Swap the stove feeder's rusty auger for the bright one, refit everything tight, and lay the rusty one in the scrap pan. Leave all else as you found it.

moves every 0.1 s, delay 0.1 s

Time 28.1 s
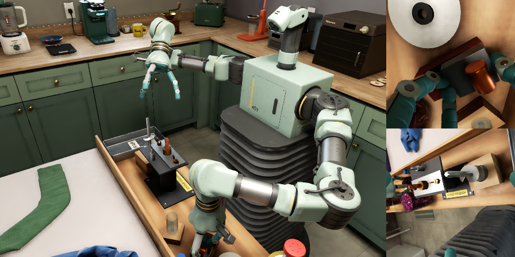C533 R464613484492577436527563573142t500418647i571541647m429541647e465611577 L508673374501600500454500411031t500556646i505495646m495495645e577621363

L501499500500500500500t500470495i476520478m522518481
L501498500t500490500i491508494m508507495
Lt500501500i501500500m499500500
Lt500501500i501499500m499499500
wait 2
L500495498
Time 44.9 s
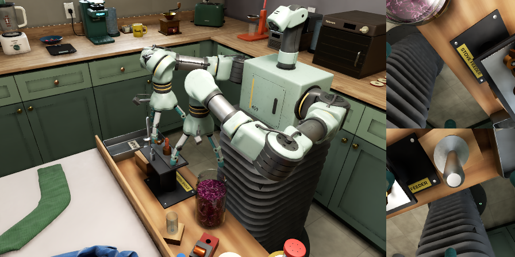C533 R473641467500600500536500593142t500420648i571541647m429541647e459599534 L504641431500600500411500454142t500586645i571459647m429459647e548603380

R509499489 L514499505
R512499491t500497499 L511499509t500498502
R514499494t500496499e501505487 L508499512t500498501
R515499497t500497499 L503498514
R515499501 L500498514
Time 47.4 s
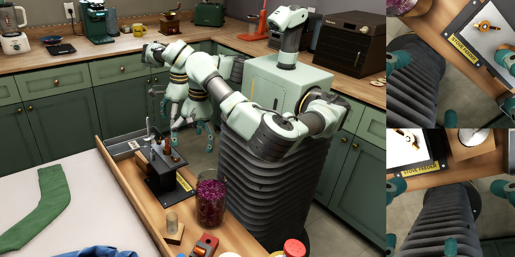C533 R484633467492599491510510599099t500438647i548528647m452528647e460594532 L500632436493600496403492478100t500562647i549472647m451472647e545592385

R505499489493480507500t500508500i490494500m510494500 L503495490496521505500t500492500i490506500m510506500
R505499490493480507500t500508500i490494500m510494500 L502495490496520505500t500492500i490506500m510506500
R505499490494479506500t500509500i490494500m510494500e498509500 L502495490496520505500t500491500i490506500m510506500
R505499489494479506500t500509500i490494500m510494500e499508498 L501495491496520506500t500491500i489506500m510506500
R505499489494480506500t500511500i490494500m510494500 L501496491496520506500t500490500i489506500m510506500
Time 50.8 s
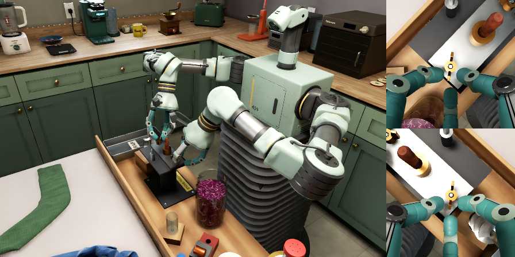C533 R471640454487588455429524566016t500484646i514508647m487508647e458606544 L490640423455588513481476595016t500515646i514492647m485491647e566604368

Rt500504500i496497500m504498500 Lt500496500i495502500m504503500
Rt500504500i496497500m504498500 Lt500495500i495502500m504503500
R500498501500500500500t500504500i495497500m505497500 L501499501t500495500i495503500m505502500
Rt500504500i495498500 Lt500495500i495503500m505502500
R501498500t500504500i495497500m505497500 Lt500501500i499501500m505502500
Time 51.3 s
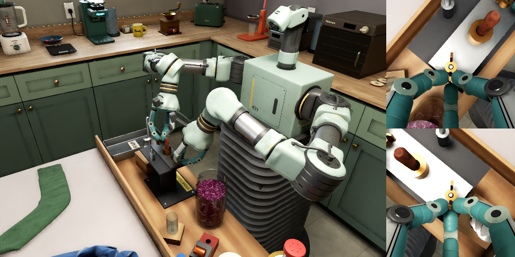C533 R471640454485588455431524568005t500489646i509505647m492505647e458607544 L490640423455588514484476596005t500509647i509494647m490495647e566604368

Rt500501499i497498498m502499498 Lm505503500
Rt500505497i493496495m507496495 Lt500495497i493505496m504503497
Rt500508495i489493491m510494492 Lt500490495i488507493m508505493
R500499501500497500500t500509495i488493492m510494493 L501499501500496500500t500487494i485508491m510506491
R499498501500490500500t500506497i493495495m505497497 L502499503500490500500m509505494
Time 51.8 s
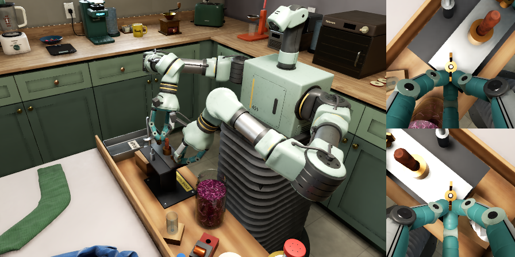C533 R471640454486588455431523568000t500491646i507504646m496502645e458606544 L490640423455588514484476596000t500508647i507495647m496498646e566604368

R497498501500484500500m504498498 L502498504500484500500t500492497i491507495m504502498
R497498501500482500500i493494496 L502497505500482500500i491507494
R498496501500484500500 L502495504500484500500m504503498
R499492501500489500500 L502492503500489501500
R500487501500494500500 L500489500
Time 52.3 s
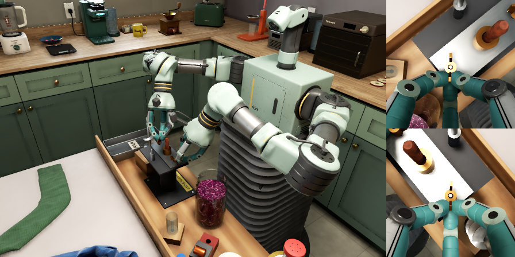C533 R470639454497588453417523550000t500491646i507504646m496502645e458607547 L490639425453588504462476589000t500507647i507495647m496497645e562601370

R501482500 L497487496500502500500
R502476499500503500500 L493488491500510500500
R502470497500508500500 L488493487500517500500
R499468495 L485498484500521500500
R495470492500501501500i493493495m503498498 L484500483500522500500i491509493m504503497
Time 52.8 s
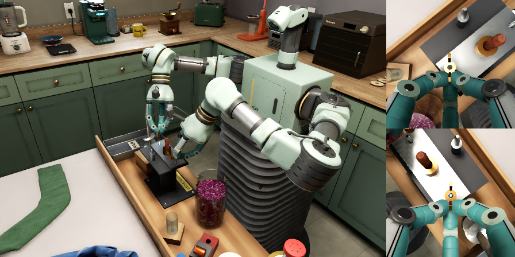C533 R470630453496588453418524552000t500491646i507504646m496502645e459600545 L487635421454588509472476593000t500507647i507494647m496497645e564601370

R490477491500492501500 L485502484500521501500
R486486491500485500500 L486506486500518501500
R484494491500481500500 L490510491500513501500
R484498491499479500500 L495513496
R485502492499478500500 L499512499
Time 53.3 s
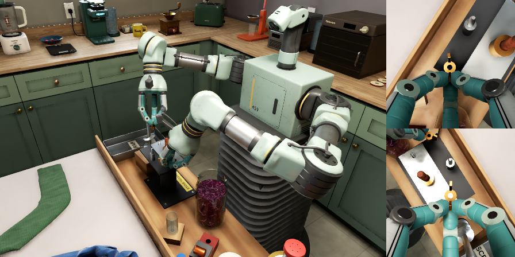C533 R464622449504588454410523537000t500491646i507504646m496502645e459597541 L480638415458588522500476597000t500507647i507495647m496497645e564605369

R486506494499478500500 L502510500499500500500t500492495i491509494m503503498
R488511495500479501500 L502506501
R490517497500481501500i493492494m503499499
R492522500500485501500 L501500501
R494524502500488500500
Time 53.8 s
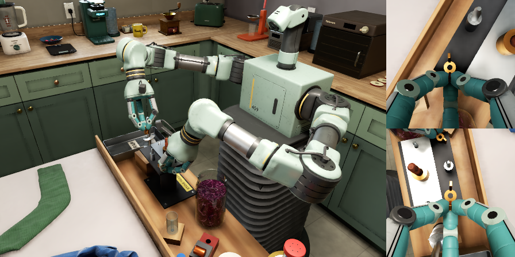C533 R458627447519588457403523506000t500491646i507504646m496502645e459599537 L480642415458588521500477597000t500507646i507495647m496497645e564606369

R496523503500491500500
R498522503500494500500t500507496
R499520502500496501500
R501517501
R501513500
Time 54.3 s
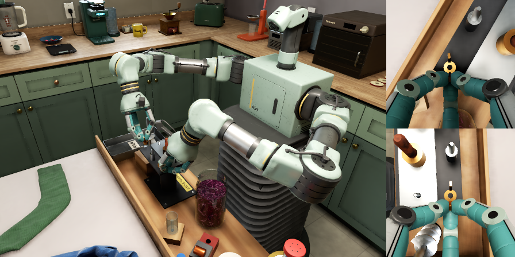C533 R457637447524588460403523494000t500491646i507504646m496502645e458604538 L480642415458588521500477597000t500507646i507495647m496497645e564606369

R501510500
R501506501 Li491510493m503502498
hold
hold
hold
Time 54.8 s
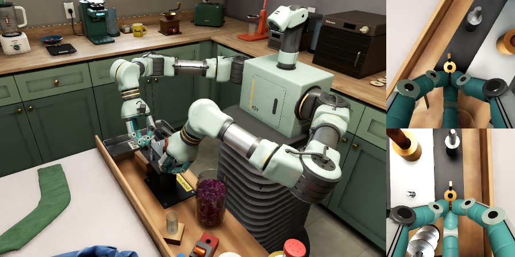C533 R457642447523589460403523494000t500491646i507504646m496503645e458607538 L480642415458588521500477597000t500507646i507495647m495497645e564606369

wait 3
L501499501
hold
hold
Rt500504498i496496497m501499499 Lt500495498i496505497m502501499
Rt500501500i499500500m501500500 L501498501t500501500i499500500m501500500
Rt500498500i501501500m499501500 Lt500502500i501499500m499499500
R501497500t500497500i502501500m497502500 L501497501t500503500i502499500m497499500
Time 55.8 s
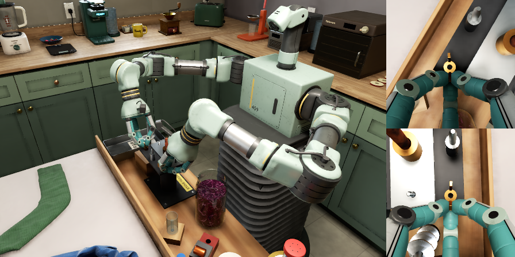C533 R457642447523589460403523494000t500490646i508505646m495503646e458607538 L480642415458588521500477597000t500509647i507494647m495497646e564606369

R501491500t500496500i503501500m496502500 L501491501t500503500i503498500m496498500
R501483500t500492500i508504500m490506501 L501483501t500507499i507497499m492496500
R502475501t500489500i511506500m487508501 L501476502500497499500t500515500i514493499m485492501
R502470501m488507501 L501473503500493496500t500515500i514493500m485491501
R501468501i506504500e502486492 L501475506501488494500
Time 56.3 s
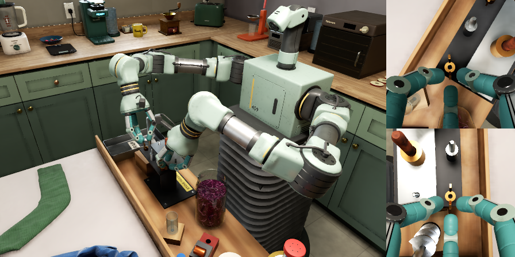C533 R457636447523589460403523494021t500480646i516509646m485509646e458604537 L480636416458589520498477597022t500520646i517490646m485492646e564603369

R501468501500500499500 L501480509501484492500t500505500i505498500m494496501
R502468502500502499500t500499501i502501500 L501483509501482491500
R502468504500504498500 L500484509500481491500
R503471509500509496500 L500484509500481491500
R503477514499514493500 L500485511500481491500
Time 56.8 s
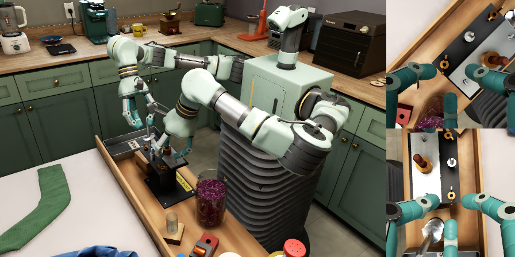C533 R457621448524588459403525497032t500476647i521512646m480512647e459596536 L480628419466593511470478593039t500528647i524486646m476486647e558593375

R504486517499518492500 L500488513500482490500
R504493517500519491500 L499491515500482491500
R504496516500519491500 L498494516501481491500
R504497516500520490500 L498496517501481491500
R504497516499520491500 L498497517501481491500
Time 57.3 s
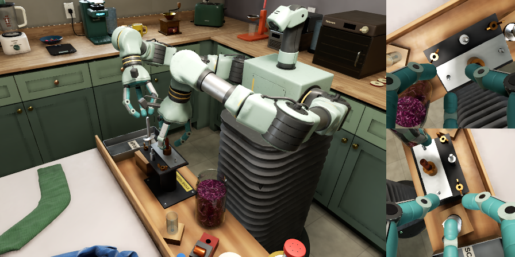C533 R458616456522584451412539527032t500476647i521512646m480512647e459598547 L480624426480598503438485577039t500528647i524486646m476486647e548583386

R505498515499519491500 L498499518500482491500e477496525
R505498515500519491500 L497499518500481491500
R504497515500519491500 L497499519500481491500
R504497515500519491500 L498501517501482491500
R504497514499519491500 L499505516501484492500
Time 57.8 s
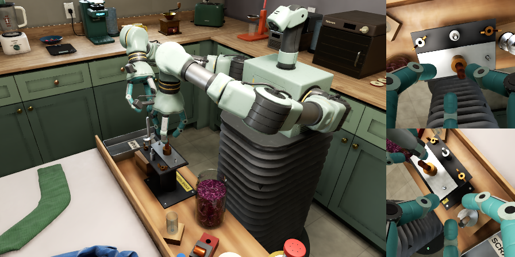C533 R459616462518581444428550549032t500476647i521512646m480512647e460601555 L478624433493600500418495557039t500528647i524486646m476486647e541581395

R505498514500520491500 L500514510501489494500
R505498514500520491500 L501522505
R505497513500519491500 L501527501
R505497513499519491500 L502528499
R505497514500519491500 L501526499
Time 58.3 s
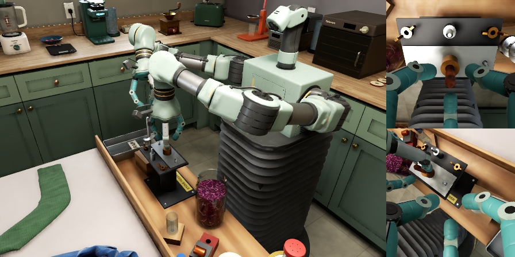C533 R461615469511578439455559567032t500476647i521512646m480512647e461604564 L478632437500600500411500546039t500528647i524486646m476486647e536585399

R505497515500519491500 L502522500
R504497515500519491500 L501513500
R505497515499519491500 L502505500
R505497515499520491500
R505497515500520491500
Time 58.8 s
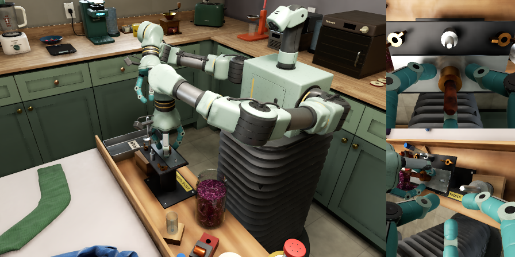C533 R462614476502577436487564576032t500476647i521512646m480512647e464606572 L478640437500600500411500546039t500528647i524486646m476486647e535591397

R505497515500519491500
R505497515500519491500
R505498515500518491500
R504497514500517492500
R503498509500511495500
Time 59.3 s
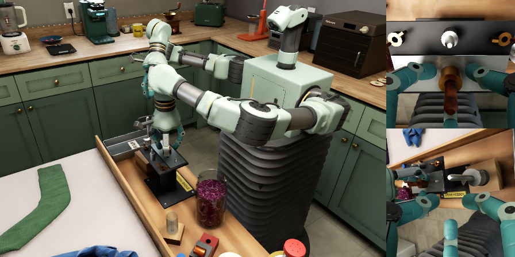C533 R463614483494577436520564574032t500476647i521512646m480512647e467606579 L478640437500600500411500546039t500528647i524486646m476486647e535591397

hold
R502499500
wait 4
L502499499
hold
hold
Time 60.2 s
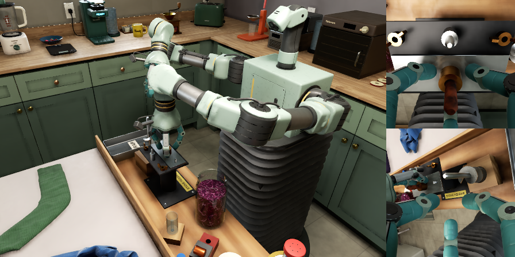C533 R463614484492577436527563573032t500476647i521512646m480512647e468606581 L478640437500600500411500546039t500528647i524486646m476486647e535591397

hold
R502498500 L502498500t500496500i497502500m504502500
R502497500 L502497500t500495500i496502500m505503500
Lt500495500i496502500
Lt500495500i496502500m505503500
Lt500495500i496502500m505503500
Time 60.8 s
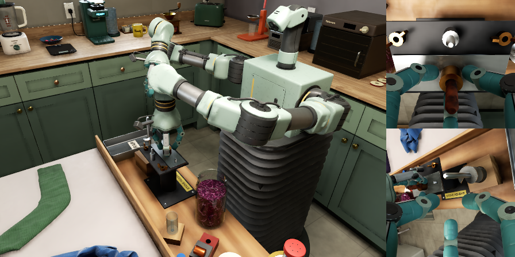C533 R464613484492577436527563573032t500476647i521512646m480512647e467606581 L478640437500600500411500546030t500523647i520488646m481489647e536591397

Lt500495500i496502500m505503500
Lt500500499i496503500m501501500
Lt500501499i496503500
Lt500491496i491505495m511507494
Lt500484494i484509491m520511489
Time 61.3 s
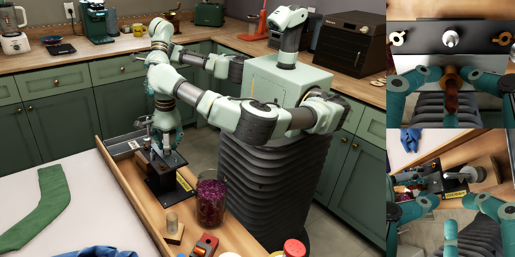C533 R464613484492577436527563573032t500476647i521512646m480512647e467606581 L478640437500600500411500546024t500521646i517490647m483490648e536590397

Lt500482493i482510489m521512488
Lt500484493
L502494500m519513488
L502488500i483511489
L502480500t500484492i482512488m520514487
L502473500t500482491i479513486m523515485
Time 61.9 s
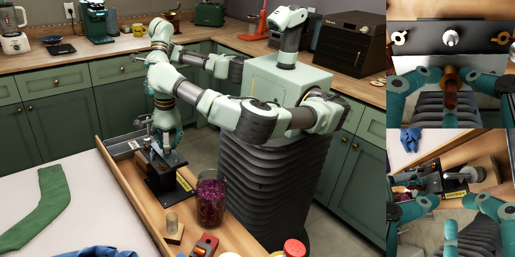C533 R463613484492577436527563573032t500476647i521512646m480512647e467606581 L478637437500600500411500546021t500519646i515490646m485490647e536588398

L502464500t500480489i477514484m525516482
L503459499t500479489i476515484m526517482
L508457495
L514461488i477516484e512479498
L527473475
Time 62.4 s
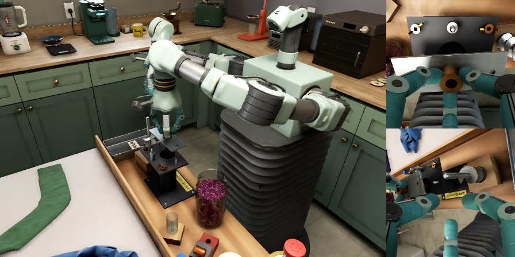C533 R463613485492577436527563573032t500476647i521512646m480512647e468606581 L479622436500600500411500546020t500519646i515490646m485491647e538579400

L539486464
L548495456
R502498499500500500500 L550498455
L549498456
L548498457
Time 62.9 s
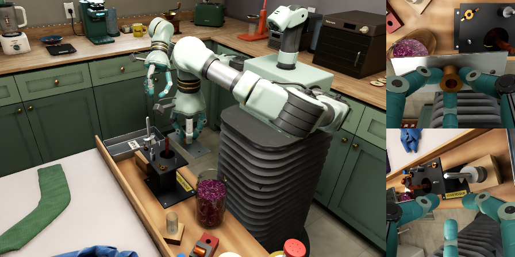C533 R464613484492577436527563573032t500476647i521512646m480512647e467606581 L497617418500600501411499546020t500519646i515490646m485491647e554576385

L548498457
R501499500 L548498456
L549498455e552507475
R502499498 L549498455
R504500491504501499500 L548501456
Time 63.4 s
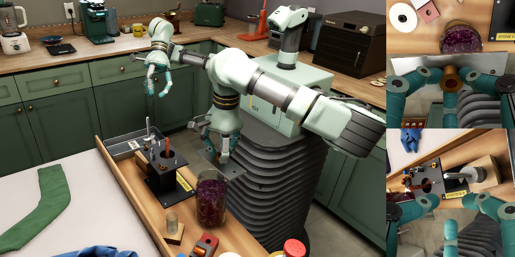C533 R463613484492577436527563573032t500476647i521512646m480512647e468606581 L519617397500600501411499546020t500519646i515490646m485491647e578578370

R506501482508502498500 L546506458i478516484m525518482
R509502470514503497500 L541520462
R510503462517504497500 L534535469
R512503457520505496500 L522550480
R512503456520505496500 L511558490
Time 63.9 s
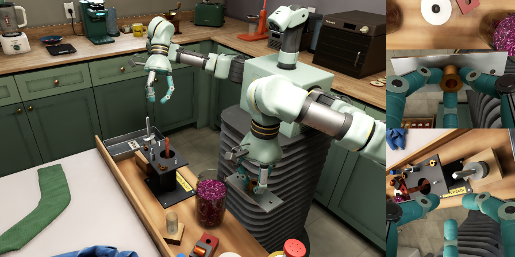C533 R466615473493587451532548582032t500476647i521512646m480512647e462599565 L538627380500600501411500546020t500519646i515491646m485491647e602585362

R512503457520505496500 L503561498
R511503458520505496500 L501561502
R511503458520505496500 L501561502
R513504457519505497500 L501561502
R515508456517504497500 L501558501
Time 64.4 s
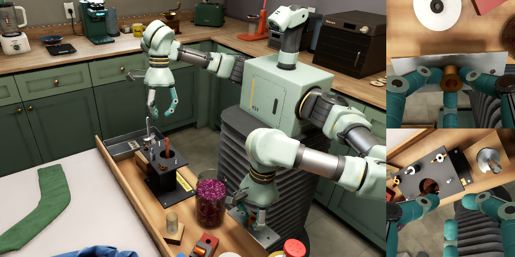C533 R471617453497599483542516589032t500476647i521512646m480512647e463584532 L539656378500600500411500546020t500519646i515491646m485491647e606601358

R517512457514503497500 L500552502
R516514466509502498500 L500539502
R513512478 L500526502
R507507491 L500512502i478517484m525519482
hold
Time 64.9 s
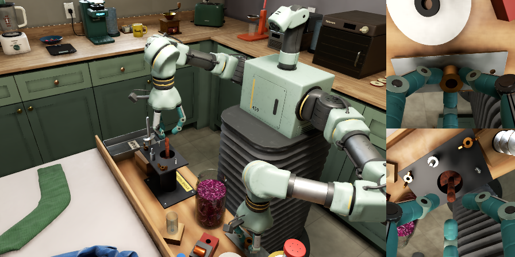C533 R478623437500600501546499589032t500476647i521512646m480512647e471580506 L539677378500600501411500546020t500519646i515490646m485491646e606612358

hold
hold
R501500500500500500500
L500498501500500500500
hold
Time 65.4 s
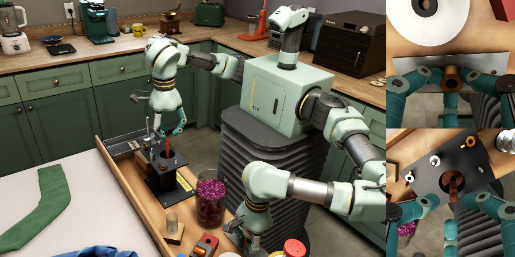C533 R478623436500600500546500589032t500476647i521512646m480512647e471580505 L539677378500600501411499546020t500519646i515491646m485491646e606613358

hold
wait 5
R500500502t500502500m501499500 Li479515485m524517483
R500506502t500503499i498499499m503498499 Lt500490495i490509494m512509493
R500514502t500508497i491495497m509494496 Lt500501500i500500501m500500501
R501521502t500502499i498499499m503498499 Lt500502500i501499500m499499500
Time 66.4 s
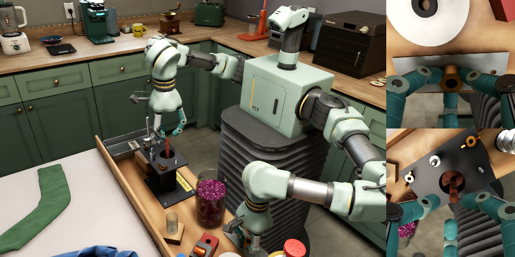C533 R478625436500600500546500589028t500479646i520512646m481511646e470582505 L539677378500600501411499546021t500520646i515491646m485491647e606613358

R501524502t500506498i493496497m507496497 Lt500502500i502498500m498499500
R501526502t500497502i503501502m496502502 Lt500503500i503498499m497498499
R500526503 Lt500508500i508496500m491495500
R500525503 Lt500509500i509496500m490494500
R500520503 Lt500506500m492496500
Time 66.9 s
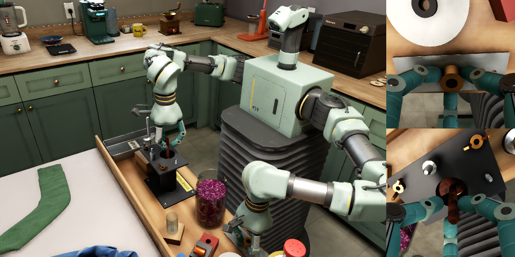C533 R478637437500600500546500589024t500480647i518510646m483510646e467590506 L539677378500600501411499546035t500527647i521487646m479487647e606613358

R501512502t500499500 Lm496498500
hold
R501500501
hold
hold
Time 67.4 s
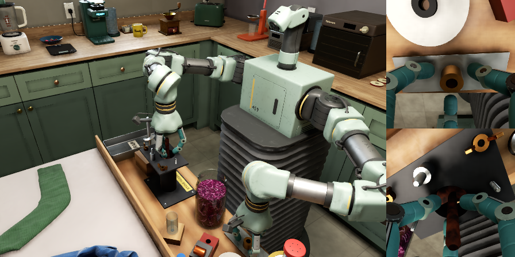C533 R478642437500600500546500589026t500479647i519510646m482510646e467593506 L539677378500600501411499546045t500531647i526485646m473484647e606613358

hold
hold
R499499503 L499498503
hold
hold
